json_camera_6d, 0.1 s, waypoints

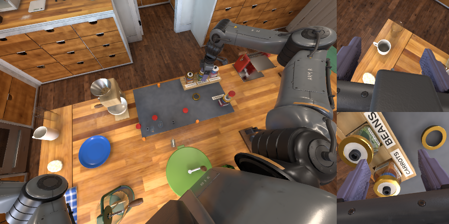R 238 -257 767, 0 36 93, -7 93 -36, 74. L -698 49 269, -45 -26 86, 77 -59 23, 94. Base. Head -39 69. Camera 1691, 0 -36 -93
{"right": {"position": [0.238, -0.257, 0.767], "rotation": [0.998, 0.061, -0.023, -0.065, 0.931, -0.360], "gripper": 0.074}, "left": {"position": [-0.698, 0.049, 0.269], "rotation": [-0.447, -0.765, -0.464, 0.773, -0.592, 0.231], "gripper": 0.094}, "base": [0.000, 0.000, 0.000], "head": [-0.686, 1.200]}

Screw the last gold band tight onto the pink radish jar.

{"right": {"position": [0.233, -0.225, 0.766], "rotation": [0.715, -0.651, 0.254, 0.699, 0.667, -0.257], "gripper": 0.074}, "left": {"position": [-0.698, 0.051, 0.269], "rotation": [-0.450, -0.766, -0.459, 0.773, -0.592, 0.229], "gripper": 0.094}, "base": [0.000, 0.000, 0.000], "head": [-0.691, 1.200]}
